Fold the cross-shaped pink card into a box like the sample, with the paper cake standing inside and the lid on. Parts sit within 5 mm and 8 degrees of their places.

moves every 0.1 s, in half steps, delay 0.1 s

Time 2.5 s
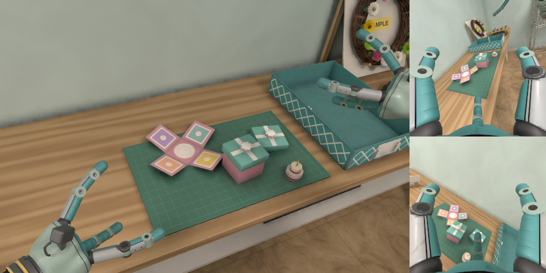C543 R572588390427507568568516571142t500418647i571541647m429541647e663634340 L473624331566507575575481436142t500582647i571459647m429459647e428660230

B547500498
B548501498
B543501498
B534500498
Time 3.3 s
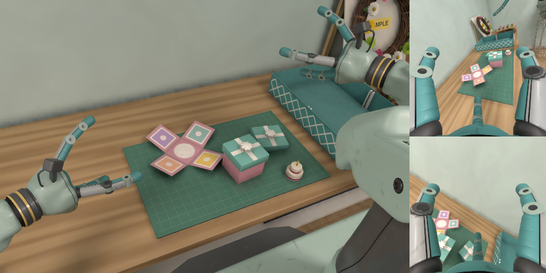C543 R561589416428507569569516571142t500418647i571541647m429541647e652634365 L461625359566507574574480436142t500582647i571459647m429459647e415660257

hold
hold
hold
hold
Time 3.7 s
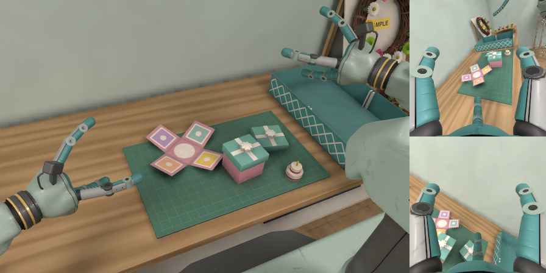C543 R561588416428507569569516571142t500418647i571541647m429541647e652634364 L462624358566507575574481436142t500582647i571459647m429459647e415660257

hold
hold
hold
hold
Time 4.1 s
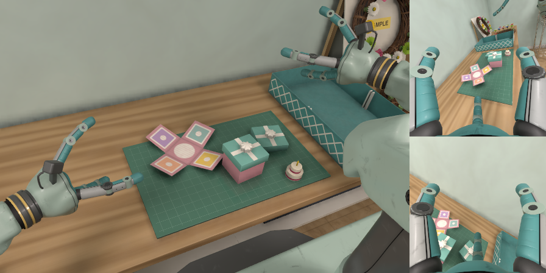C543 R562588416428507569569516571142t500418647i571541647m429541647e652634365 L462624358566507575574481436142t500582647i571459647m429459647e415660257

hold
hold
R501506498494502500500t500506500i495497500m505497500 L499506504492500498500
R500516500487504503500t500512500i490494500m510494500 L496516514484498498500
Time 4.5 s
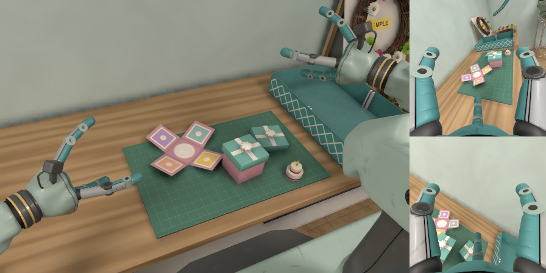C543 R561588416428507569569516571142t500418647i571541647m429541647e652634365 L462625358566507575574480436142t500582647i571459647m429459647e415660257

R501530504478506504500i490494500m510494500 L493532525472496496500
R500540508471508507500t500509499i491495499m509495499 L489542534464494494500
R502548509466510509500t500506500i491495500m509495500 L489548539457494492500
R502550509464512509500t500506500i490495500m510495500 L487550540455492492500
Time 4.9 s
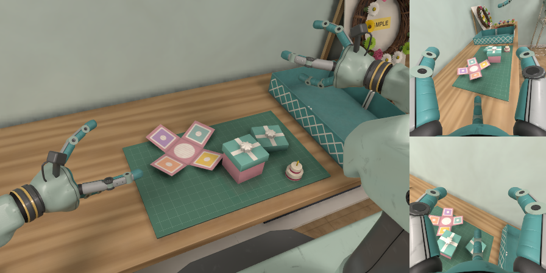C543 R561594417430514570571527565119t500432647i558534647m442534647e652634365 L460630363565517574575468442142t500582647i571459647m429459647e414658259

R502552507462512508500t500506500i490494500m510494500 L487550540454490494500
R503552505462514508500t500507500i490494500m510494500 L487550538454488494500
R503552503462514510500t500507500i490494500m510494500 L488548536454486494500
R503554503462516510500t500508500i490494500m510494500 L488548536454484494500
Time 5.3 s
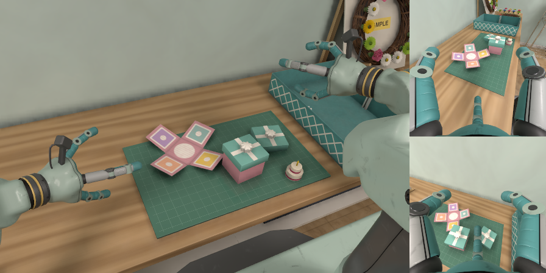C543 R562602419433525570573542554099t500438647i548528647m452528647e651635365 L458639369563532571576453454142t500582647i571459647m429459647e411653266

R505552504462518508500t500508500i490494500m510494500 L488546536455484496500
R506552502464518509500t500509500i491495500m509495500 L489546534455482496500
R506550500464520509500t500509500i496497500m504497500 L489544534457480497500
R507554498464520509500t500510500i497498500m503498500e488512505 L489542532457478497500
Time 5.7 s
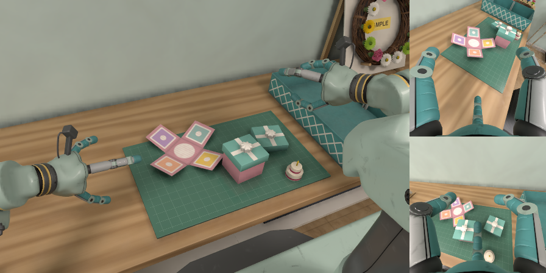C543 R563613420439538570575557534073t500449647i536521647m464521647e650636365 L456649376557550565577440479142t500582647i571459647m429459647e410650274

R509552496465520507500t500502500i496497499m504497499e488512507 L490540530457478497500
R510552494467522507500t500512498i482490495m518490495 L488540530459478497500
R510550494467522507500t500505500i499500500m501500500 L488538528459476499500
R510548492467524507500i503502501m497502501 L488536528461474500500
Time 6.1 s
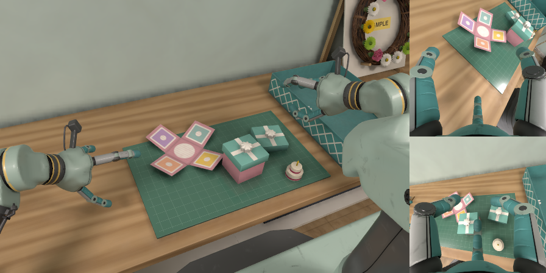C543 R564623419445549568575566512052t500459646i527515645m473515645e649638366 L453656381551564558576436504142t500582647i571459647m429459647e410647282

R510548492467524507500 L489532526461472500500
R511548491469526508500 L491532525461472500500
R511548489469528506500 L491530525462470502500
R511548489469528506500 L492528523464470505500
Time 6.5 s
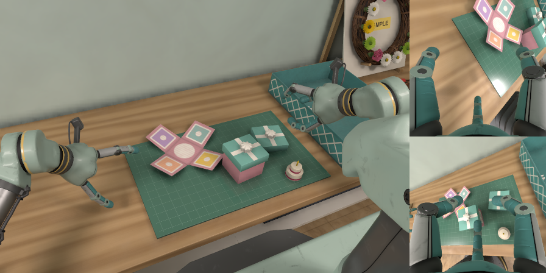C543 R566632418453560565572569489061t500461647i533519647m467519647e648639366 L451663386543576549573439531142t500582647i571459647m429459647e412643291

R514544487471528507500 L492524523464468505500
R514544485471528507500e502492501 L492522521465468505500
R515544483472530505500e508480500 L493520519465466505500e524480556
R515544483474530505500e513474499 L493520517467466507500
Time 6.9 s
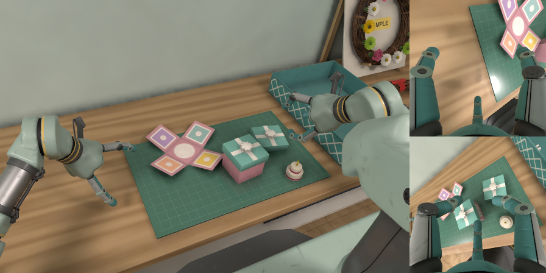C543 R568640416461569561565568466061t500461647i533519647m467519647e648639366 L450668390533586539566450555142t500582647i571459647m429459647e414639300

R515544483474532503500e510476503 L495518517469466508500
R515542481474532503500e509476505 L496516515469466508500
R516542480474532503500e505480505 L496512515470464510500
R517540478476532504500e501486504 L496510514470464510500
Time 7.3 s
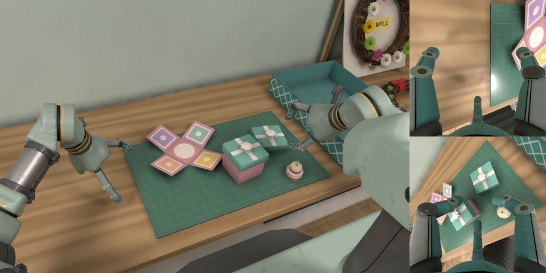C543 R571647414469576557557563447062t500461647i533519647m467519647e650635366 L449671392524593529556462574142t500582647i571459647m429459647e418635309

R517540478476534504500e496494505 L496506514472464513500
R517538478479534502500e498490506 L497506512473462513500
R517540476479536502500e498488508 L499504510475462514500e532456550
R517540476479536500500e498486508 L500504508475462516500e532450550
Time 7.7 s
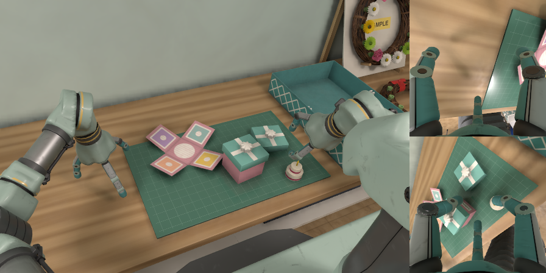C543 R574656410479584550542554427062t500461647i533519647m467519647e650632367 L448674395512598515538482591142t500582647i571459647m429459647e423630318

R518538474481534501500e498488508 L500502508477464516500e537448547
R517536476482532499500e498490506 L500502506479464517500e539460548
R514532479485526500500e495492505 L500504506484470514500
R509526484490518499500e497496503 L501504502489478511500
